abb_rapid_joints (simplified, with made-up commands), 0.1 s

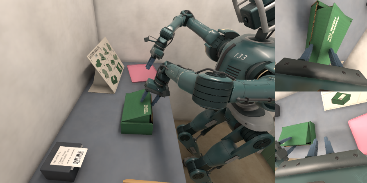R joints 124 56 -118 122 -95 61 67, 468 -194 213, 45 16 -88, 5 -99 -15, 22. L joints 101 19 -108 105 72 -72 1, 479 24 118, 40 -1 -92, 91 -1 40, 53. Torso joints 345. Base. Camera 545 628 615, -2 -81 -58, -100 1 2
T_ROB_R: MoveAbsJ [123.6,56.0,-117.9,122.4,-95.3,60.8,66.7], v10, fine, tool0;
T_ROB_R: g_MoveTo 22.1;
T_ROB_L: MoveAbsJ [101.1,18.7,-108.1,105.4,71.8,-72.1,0.7], v10, fine, tool0;
T_ROB_L: g_MoveTo 53.1;
Set_torso [345.1];
Set_base [0.0,0.0,0.0];

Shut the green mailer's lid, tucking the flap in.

T_ROB_R: MoveAbsJ [124.0,56.1,-117.0,120.2,-90.8,62.0,62.8], v100, fine, tool0;
T_ROB_L: MoveAbsJ [101.7,18.2,-110.2,107.3,69.1,-70.9,4.2], v100, fine, tool0;
T_ROB_L: g_MoveTo 52.9;
Set_torso [343.7];
